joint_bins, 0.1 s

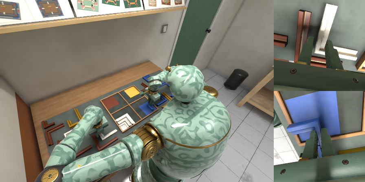R joints 95 23 -81 128 -134 123 151, 348 -57 65, 0 0 -100, 100 1 0, 9. L joints -5 102 11 137 120 -92 77, 347 351 49, 0 0 -100, 1 -100 0, 24. Torso joints 244. Base. Camera -29 414 773, 53 -46 -71, -60 -80 7

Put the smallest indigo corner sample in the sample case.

126 128 126 128 126 127 129 0 124 128 129 128 124 131 128 56 128 128 128 128
